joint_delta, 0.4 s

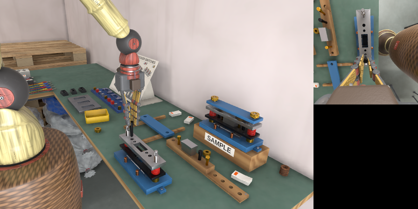R joints -12 -14 40 116 0 39 86, 395 81 183, 0 0 -100, -96 -28 0, 14. Torso joints 301. Base. Camera 248 -696 570, 28 88 -38, 96 -29 2

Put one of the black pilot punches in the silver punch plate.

R500500503502500495501486 B500500500
